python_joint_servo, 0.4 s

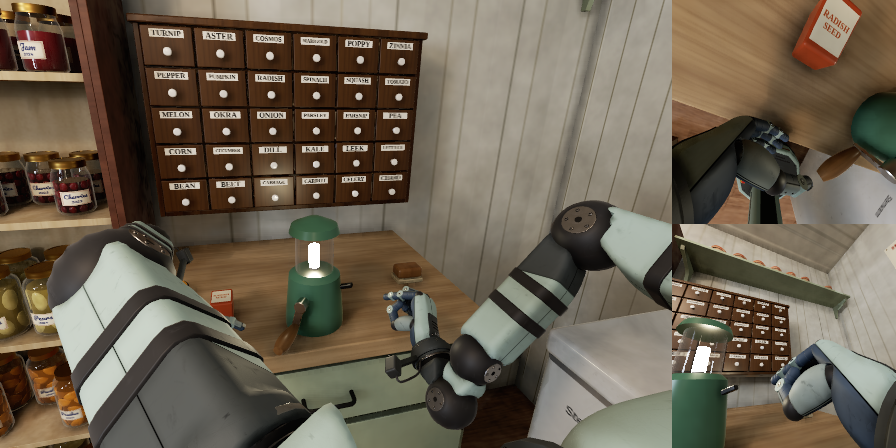R joints 98 -2 38 101 11 113 15, 563 5 103, 92 38 -13, 34 -57 74, 0, tips 18 37 67, 15 40 104, 5 37 63, -8 34 56. L joints 103 33 39 44 44 -71 19, 580 282 46, -17 -93 -32, -17 -29 94, 53, tips 13 -6 105, 18 -72 105, 3 -72 106, -11 -73 102. Torso joints 674. Camera 21 256 455, 91 -25 -34, -26 -97 2
right.servo_j([1.717, -0.029, 0.670, 1.759, 0.184, 1.974, 0.268])
right.gripper.move(0.000)
right.move_thumb(0.018, 0.037, 0.067)
right.move_index(0.015, 0.040, 0.104)
right.move_middle(0.005, 0.037, 0.063)
right.move_ring(-0.008, 0.034, 0.056)
left.servo_j([1.801, 0.575, 0.682, 0.766, 0.760, -1.244, 0.328])
left.gripper.move(0.053)
left.move_thumb(0.013, -0.006, 0.105)
left.move_index(0.018, -0.072, 0.105)
left.move_middle(0.003, -0.072, 0.106)
left.move_ring(-0.011, -0.073, 0.102)
torso.move(0.674)

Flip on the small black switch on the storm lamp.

right.servo_j([1.731, -0.011, 0.671, 1.818, 0.182, 2.014, 0.264])
right.move_index(0.014, 0.041, 0.105)
left.servo_j([1.800, 0.575, 0.682, 0.765, 0.760, -1.244, 0.328])
left.gripper.move(0.054)
left.move_index(0.018, -0.073, 0.105)
left.move_middle(0.004, -0.072, 0.106)
left.move_ring(-0.010, -0.073, 0.102)
